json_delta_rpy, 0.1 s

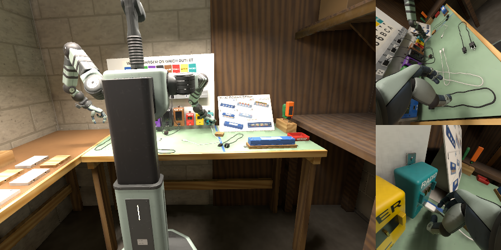R 627 -368 56, 48 1 -88, 1 -100 -1, 13, tips 14 21 90, 14 57 91, 6 36 58, -9 34 52. L 334 381 175, 0 0 -100, -42 91 0, 38, tips 13 -14 104, 20 -65 105, 6 -65 105, -8 -34 55. Base. Camera -859 -273 447, 97 6 -25, 4 -100 -5

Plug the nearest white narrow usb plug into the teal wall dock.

{"right": {"grip": 0.13, "ring": {"ring_x": 0.0, "ring_y": -0.5, "ring_z": 1.7}}}
